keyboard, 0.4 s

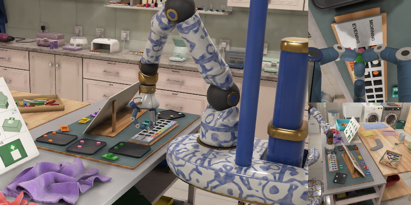R -7 552 1622, 0 100 -2, -42 2 91, 9, tips 0 -13 131, 11 6 131, -10 6 131. Base. Camera 608, 1 26 96, 100 -4 0

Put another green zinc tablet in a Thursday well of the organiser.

> d18 f9 w87 q8 x9
